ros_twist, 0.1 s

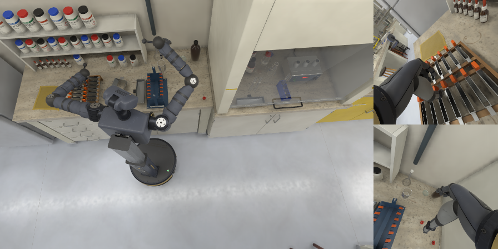R 599 -118 478, 0 0 -100, 100 0 0, 96, tips 15 -12 123, 21 106 124, 4 106 125, -13 107 122, -28 104 102. L 388 577 140, 0 0 -100, 25 -97 0, 27, tips 15 -18 124, 15 -76 126, 6 -43 74, -10 -40 66, -21 -39 60. Base. Camera -382 -475 1690, 35 7 -93, 18 -98 -1

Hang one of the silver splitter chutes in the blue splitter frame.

right_twist: {linear: {x: 0.000, y: 0.000, z: 0.000}, angular: {x: 0.00, y: 0.00, z: 0.00}}
right_gripper: {position: 0.096}
right_thumb: {thumb_x: 0.000, thumb_y: 0.000, thumb_z: 0.000}
right_index: {index_x: 0.000, index_y: 0.000, index_z: 0.000}
right_middle: {middle_x: 0.000, middle_y: 0.000, middle_z: 0.000}
right_ring: {ring_x: 0.000, ring_y: 0.000, ring_z: 0.000}
right_little: {little_x: 0.000, little_y: 0.000, little_z: 0.000}
left_twist: {linear: {x: 0.011, y: -0.002, z: -0.050}, angular: {x: 0.00, y: 0.00, z: 0.00}}
left_gripper: {position: 0.020}
left_thumb: {thumb_x: 0.000, thumb_y: 0.000, thumb_z: 0.000}
left_index: {index_x: 0.000, index_y: 0.000, index_z: 0.000}
left_middle: {middle_x: 0.000, middle_y: 0.000, middle_z: 0.000}
left_ring: {ring_x: 0.000, ring_y: 0.000, ring_z: 0.000}
left_little: {little_x: 0.000, little_y: 0.000, little_z: 0.000}
cmd_vel: {linear: {x: 0.000, y: 0.000}, angular: {z: 0.00}}
